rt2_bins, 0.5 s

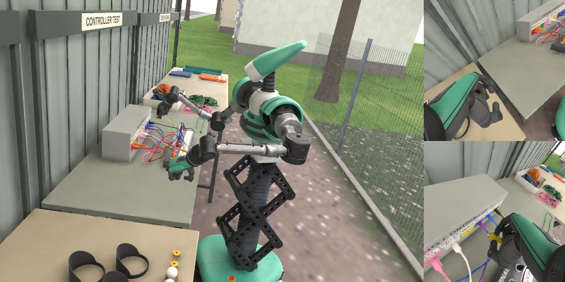R 486 -462 979, 24 9 -97, 7 -99 -8, 1, tips 18 35 105, 19 58 107, 6 45 63, -10 43 56, -22 42 51. L 487 406 1041, -16 -25 -95, -86 51 1, 12, tips 17 -28 106, 17 -66 108, 7 -44 74, -9 -40 66, -21 -39 60. Base. Camera 719 1502 1646, -27 -89 -36, -96 24 13

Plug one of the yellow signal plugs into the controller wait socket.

0 122 141 68 133 135 52 255 126 118 134 126 137 135 128 129 126 127 129 127 128 128 127 128 128 128 128 128 128 223 128 128 128 128 128 128 128 128 128 128 128 128 128 128 128 128 128 128
